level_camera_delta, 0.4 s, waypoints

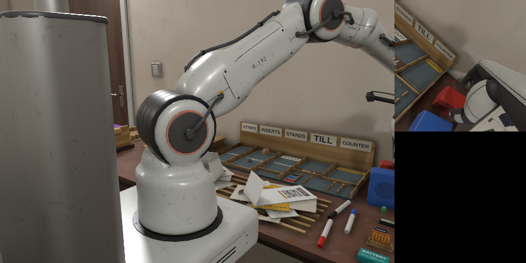R 637 334 934, 0 100 0, 53 0 85, 42, tips 21 23 177, 21 110 178, 9 62 106, -14 57 94, -30 55 84. Base. Camera 470, 0 25 97, 100 2 0

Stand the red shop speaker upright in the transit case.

R503518499500500500499t500500500i500500500m500500500r500501499l500500499 B500499500
